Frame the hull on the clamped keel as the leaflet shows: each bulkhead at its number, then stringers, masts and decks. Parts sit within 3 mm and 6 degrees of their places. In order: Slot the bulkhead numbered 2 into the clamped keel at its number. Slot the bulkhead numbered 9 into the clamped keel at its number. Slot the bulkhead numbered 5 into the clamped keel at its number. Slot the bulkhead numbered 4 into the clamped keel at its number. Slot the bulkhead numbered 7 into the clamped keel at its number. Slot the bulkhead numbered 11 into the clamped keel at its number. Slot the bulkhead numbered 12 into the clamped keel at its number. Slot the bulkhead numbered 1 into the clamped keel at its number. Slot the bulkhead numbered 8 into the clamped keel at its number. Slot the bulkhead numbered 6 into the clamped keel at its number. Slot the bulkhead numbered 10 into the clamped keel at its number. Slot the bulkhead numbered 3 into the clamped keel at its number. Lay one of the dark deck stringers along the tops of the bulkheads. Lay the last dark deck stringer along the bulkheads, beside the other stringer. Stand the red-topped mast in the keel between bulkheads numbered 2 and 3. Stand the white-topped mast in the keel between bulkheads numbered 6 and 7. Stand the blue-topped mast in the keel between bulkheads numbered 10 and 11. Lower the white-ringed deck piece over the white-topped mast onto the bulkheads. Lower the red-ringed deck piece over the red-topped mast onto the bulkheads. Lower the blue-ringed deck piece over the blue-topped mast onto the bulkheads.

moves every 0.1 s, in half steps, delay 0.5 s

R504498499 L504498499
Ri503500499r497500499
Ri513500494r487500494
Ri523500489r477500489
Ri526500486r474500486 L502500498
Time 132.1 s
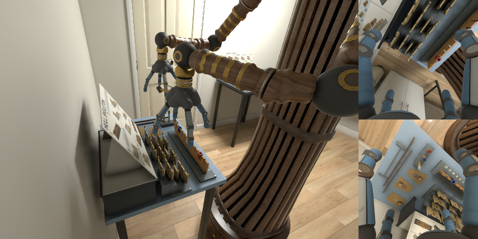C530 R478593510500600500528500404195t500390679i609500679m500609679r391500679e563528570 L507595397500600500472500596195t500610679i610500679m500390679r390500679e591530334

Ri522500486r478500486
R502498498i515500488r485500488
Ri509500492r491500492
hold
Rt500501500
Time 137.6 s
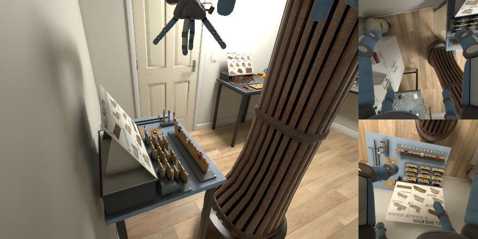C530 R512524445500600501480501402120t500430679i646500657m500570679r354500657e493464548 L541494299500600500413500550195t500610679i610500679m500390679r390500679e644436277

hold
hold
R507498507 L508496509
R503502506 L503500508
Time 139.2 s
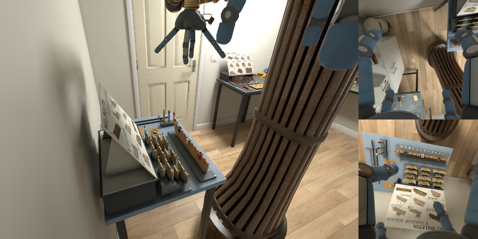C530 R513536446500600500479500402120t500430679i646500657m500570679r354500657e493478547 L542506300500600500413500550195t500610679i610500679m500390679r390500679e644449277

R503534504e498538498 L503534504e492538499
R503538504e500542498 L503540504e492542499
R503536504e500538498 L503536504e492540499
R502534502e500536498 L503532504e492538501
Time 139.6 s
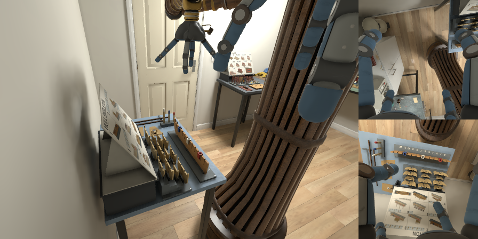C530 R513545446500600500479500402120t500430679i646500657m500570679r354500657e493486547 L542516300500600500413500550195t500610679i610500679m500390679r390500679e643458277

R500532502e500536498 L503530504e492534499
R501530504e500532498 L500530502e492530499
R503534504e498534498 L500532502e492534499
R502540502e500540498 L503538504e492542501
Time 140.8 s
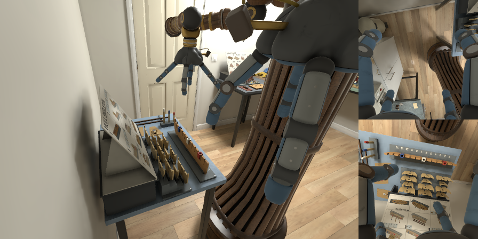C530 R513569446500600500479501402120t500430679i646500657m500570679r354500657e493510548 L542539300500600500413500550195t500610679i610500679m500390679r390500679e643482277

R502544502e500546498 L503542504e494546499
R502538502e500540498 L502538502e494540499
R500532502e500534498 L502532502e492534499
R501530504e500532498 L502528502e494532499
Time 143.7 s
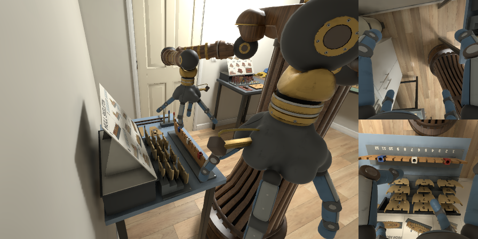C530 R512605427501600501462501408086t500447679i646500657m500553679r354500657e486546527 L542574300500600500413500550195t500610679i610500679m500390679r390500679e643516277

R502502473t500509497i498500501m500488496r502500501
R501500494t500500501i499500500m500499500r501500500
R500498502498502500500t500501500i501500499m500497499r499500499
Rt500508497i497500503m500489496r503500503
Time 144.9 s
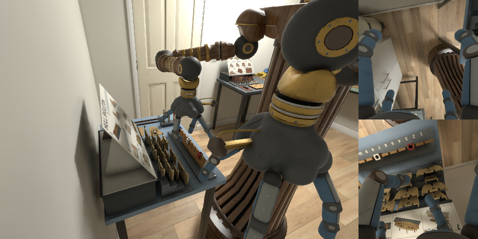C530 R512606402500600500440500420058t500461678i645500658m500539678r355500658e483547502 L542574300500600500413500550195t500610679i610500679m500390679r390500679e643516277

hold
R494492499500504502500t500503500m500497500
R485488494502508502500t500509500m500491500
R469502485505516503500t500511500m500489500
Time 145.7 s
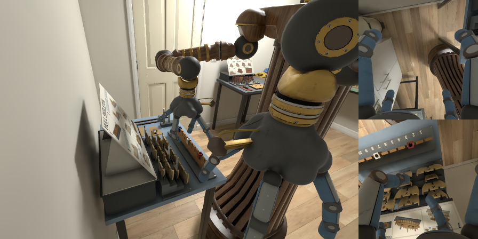C530 R510605401500600501438500422054t500464679i646500657m500537679r354500657e483546501 L542574300500600500413500550195t500610679i610500679m500390679r390500679e643516277

R443530473508532509500t500507497i497500503m500489495r503500503e504502455
R445530475506530509500t500502500i501500500m500497500r499500500e505504459
R452530478503526508500t500504498i499500501m500494497r501500501
R467530487503518506500t500510494i497500502m500485491r503500502
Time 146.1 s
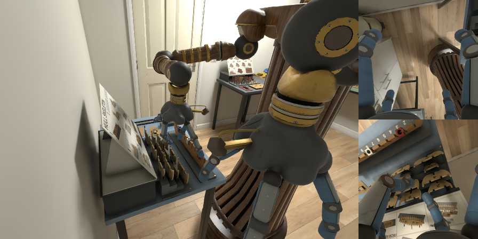C530 R498611396497600507422502437025t500479679i646500657m500523679r354500657e483546494 L542574300500600500413500550195t500610679i610500679m500390679r390500679e643516277

R485530496501508504500t500500501i500500499m500500501r500500499
R498518500t500501500i502500498m500497499r498500498
Rt500507496i502500499m500490494r498500499
Rt500498502i506500495m500504503r494500495
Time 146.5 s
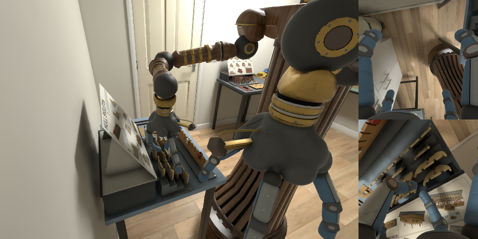C530 R485618390495599514410501457014t500484678i646500658m500517678r354500658e484547485 L542574300500600500413500550195t500610679i610500679m500390679r390500679e643516277

R500498502t500501500i504500496m500499500r496500496
R500500502i496500503m500500501r504500503
R500508502t500496502i502500498m500505503r498500498
R500518502m500506504
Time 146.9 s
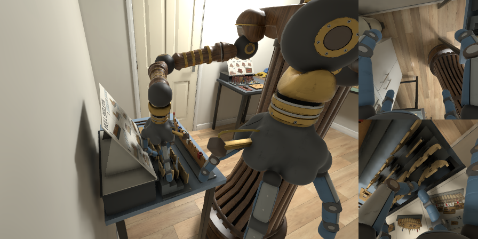C530 R484622389494599515408500460001t500489675i641500662m500509674r359500662e484549483 L542574300500600500413500550195t500610679i610500679m500390679r390500679e643516277

R503522504500502500500
R503518504
R502510502
hold
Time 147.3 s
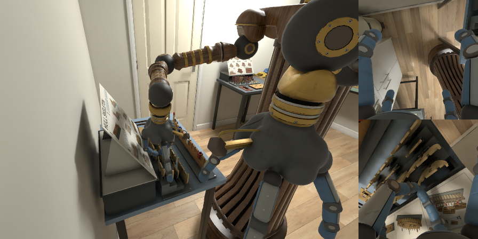C530 R483623389494599514408500460001t500488676i642500661m500510675r358500661e484550483 L542574300500600500413500550195t500610679i610500679m500390679r390500679e643516277

hold
hold
R501498504t500505500m500496500
hold
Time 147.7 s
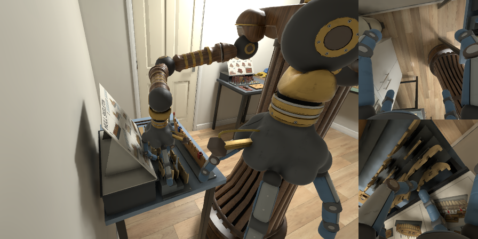C530 R483627389494599515408500461012t500484679i646500658m500515678r354500658e485552483 L542574300500600500413500550195t500610679i610500679m500390679r390500679e643516277

Rt500505500m500495500
Rt500505500m500495500
Rt500505500m500495500
Rt500503498i499500500m500495497
Rt500508494i494500505m500486491r506500505
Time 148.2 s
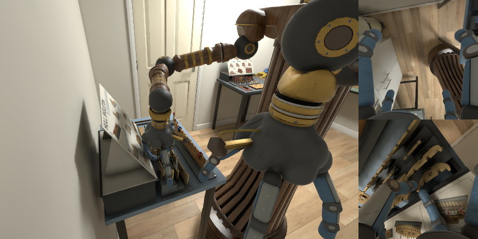C530 R483627389494599515408500461006t500487679i646500658m500513679r354500658e485552483 L542574300500600500413500550195t500610679i610500679m500390679r390500679e643516277

Rt500513490i492500506m500479484r508500506
R500488502500498500500t500514490i492500506m500479485r508500506
R503468504t500515491i492500506m500479486r508500506e496480490
R505456503500490500500i492500505m500480487r508500506e494470499
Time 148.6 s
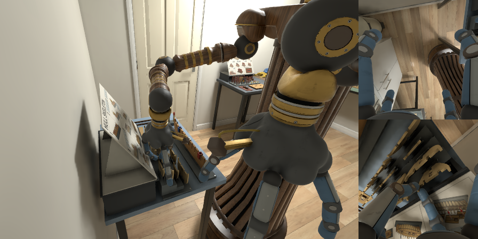C530 R483627389494599515408500461001t500490680i645500658m500511680r354500658e485552483 L542574300500600500413500550195t500610679i610500679m500390679r390500679e643516277

R507456505500476500500t500514492i492500505r508500505e494470499
R509460507500468500500i492500505r508500505
R511464506500464500500i493500504m500479487r508500505
R514470508500464500500i493500504r508500505
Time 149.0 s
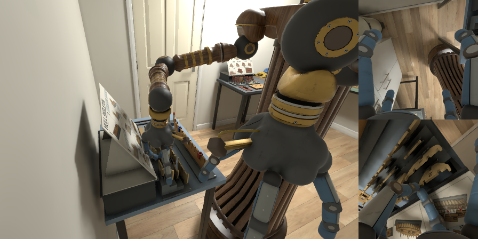C530 R484624389494599515408500460000t500491678i637500665m500509678r363500664e485550483 L542574300500600500413500550195t500610679i610500679m500390679r390500679e643516277

R516474509500464500500i493500504r509500505
R522480512500464500500r508500504
R529484513500464500500i495500503r507500503e497482507
R531488515500464500500i495500503
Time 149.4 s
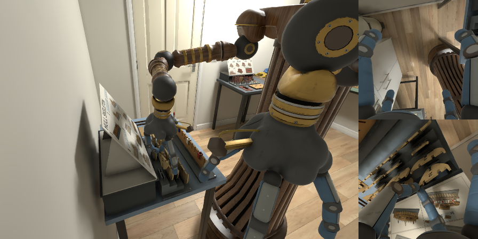C530 R485616389490599513420500440000t500491678i627500670m500510678r373500671e483544485 L542574300500600500413500550195t500610679i610500679m500390679r390500679e643516277

R535490516500464500500
R540494518502464498500 L501498504
R542496519502464498500
R544500519500464500500
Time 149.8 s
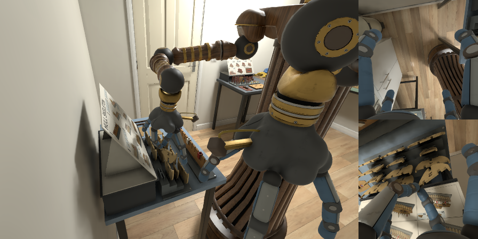C530 R490611391487599509440500420000t500491678i620500674m500509678r382500676e482540488 L542574300500600500413500550195t500610679i610500679m500390679r390500679e643516277

R544502519500464500500e498494513
R544502521500464498500
R544504521500464498500
R546508521500464500500
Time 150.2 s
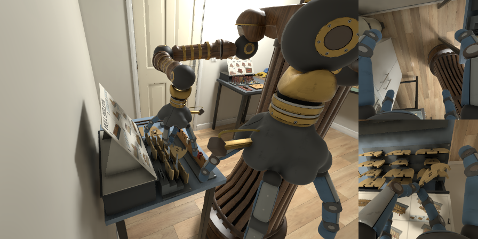C530 R498610394485599506464500407000t500491678i617500677m500509678r384500677e482539491 L542574300500600500413500550195t500610679i610500679m500390679r390500679e643516277

R546510519500464500500
R546512519500466498500
R544516521500466498500e500502510
R544518521500464500500
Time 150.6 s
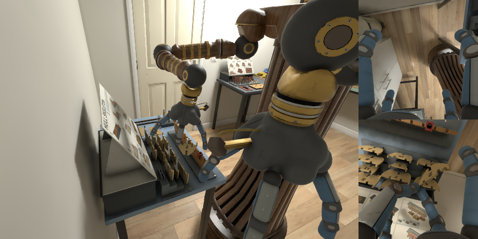C530 R507611398484599501491500400000t500491678i617500677m500509678r384500677e482539494 L542574300500600500413500550195t500610679i610500679m500390679r390500679e643516277

R544516519500466500500
R535518516502472498500
R522524510500482498500
R511520506500492500500
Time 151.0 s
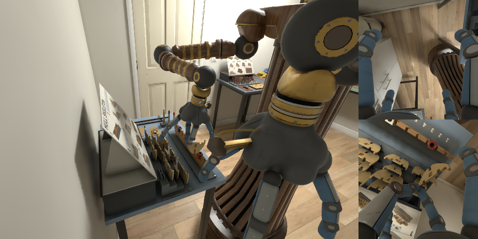C530 R517614401484599497519500402000t500491678i617500677m500509678r384500677e482539497 L542574300500600500413500550195t500610679i610500679m500390679r390500679e643516277

R505508505500498500500
hold
hold
hold
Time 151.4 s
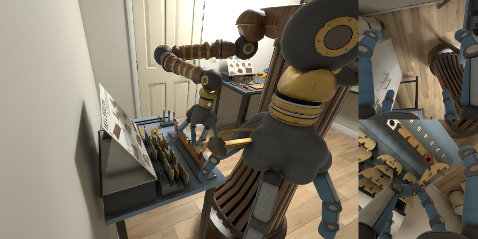C530 R524619404486599494539500408000t500491678i617500677m500509678r384500677e482541498 L542574300500600500413500550195t500610679i610500679m500390679r390500679e643516277

R502504502501500496500
R502508500503498493500
R500514500
R500520502502500498500
R501526504
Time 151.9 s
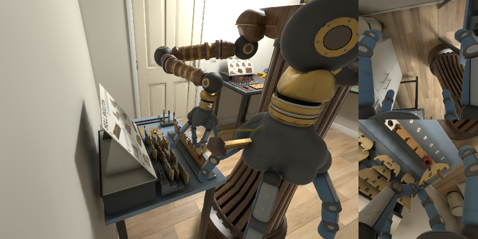C530 R525620404486599494540500408000t500491678i617500677m500509678r384500677e482542498 L542574300500600500413500550195t500610679i610500679m500390679r390500679e643516277

R501526504
R503516504498500500500e502506500
hold
R500498502
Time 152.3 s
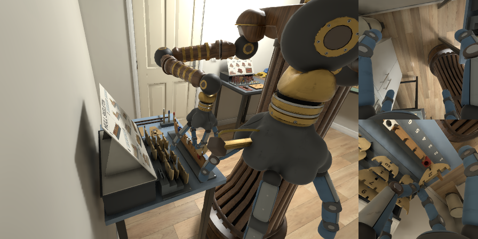C530 R525622404489599495541500409000t500491678i617500677m500509678r384500677e482544498 L542574300500600500413500550195t500610679i610500679m500390679r390500679e643516277

R500498502
hold
R500504502
R500508502
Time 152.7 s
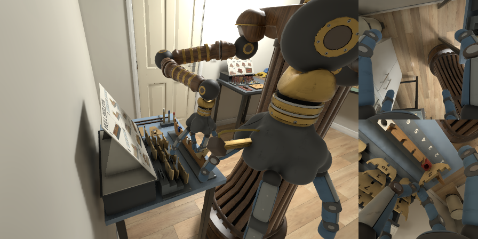C530 R525627404489599495540500408000t500491678i617500677m500509678r384500677e483546498 L542574300500600500413500550195t500610679i610500679m500390679r390500679e643516277

R502510502
R502510502
R501510504
R501510504
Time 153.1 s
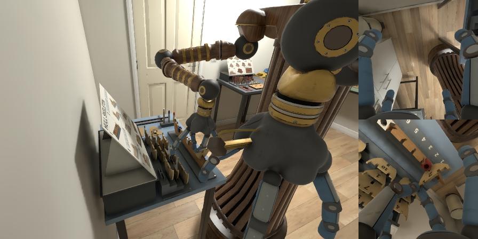C530 R525627404489599495540500408000t500491678i617500677m500509678r384500677e483546498 L542574300500600500413500550195t500610679i610500679m500390679r390500679e643516277

R500510502
R500510502
R501510504
R501510504
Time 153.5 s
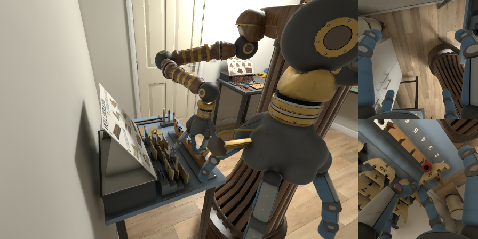C530 R525630404489599495540500408000t500491678i617500677m500509678r384500677e483548498 L542574300500600500413500550195t500610679i610500679m500390679r390500679e643516277

R500510502
R502508502
R503508504
R501510504
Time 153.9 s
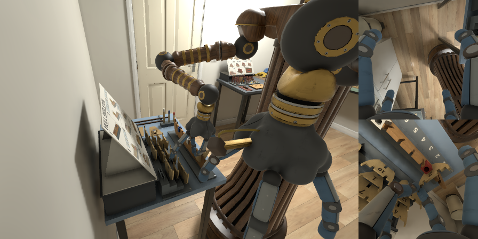C530 R525632404489599495540500408000t500491678i617500677m500509678r384500677e483549498 L542574300500600500413500550195t500610679i610500679m500390679r390500679e643516277

R500510502
R502506502
R502502502
hold
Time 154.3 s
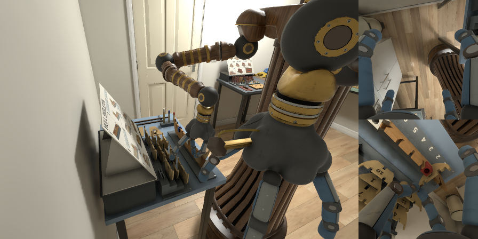C530 R525635404489599495540500408000t500491678i617500677m500509678r384500677e484550498 L542574300500600500413500550195t500610679i610500679m500390679r390500679e643516277

hold
Rt500510494i499500500m500485491
Rt500503499i499500500m500495498
Rt500499500i501500500m500501500
